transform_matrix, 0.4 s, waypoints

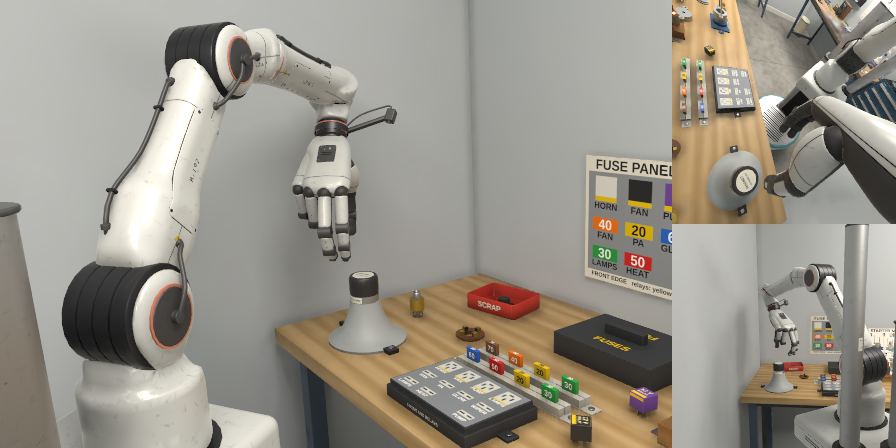R 607 -10 234, 16 3 -99, -96 -22 -16, 90, tips 21 11 177, 34 122 178, 9 122 178, -14 58 90, -31 56 82. Base. Camera -452 -544 536, 86 45 -22, 44 -89 -7
matrix: 0.219 -0.962 0.163 0.607 -0.976 -0.218 0.026 -0.010 0.011 -0.165 -0.986 0.234; gripper: 0.090; thumb: 0.021 0.011 0.177; index: 0.034 0.122 0.178; middle: 0.009 0.122 0.178; ring: -0.014 0.058 0.090; little: -0.031 0.056 0.082
base: 0.000 0.000 0.000

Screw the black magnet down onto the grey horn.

matrix: 0.210 -0.966 0.150 0.600 -0.978 -0.209 0.022 -0.009 0.010 -0.151 -0.989 0.237; middle: 0.009 0.123 0.178; ring: -0.014 0.057 0.094; little: -0.030 0.055 0.084
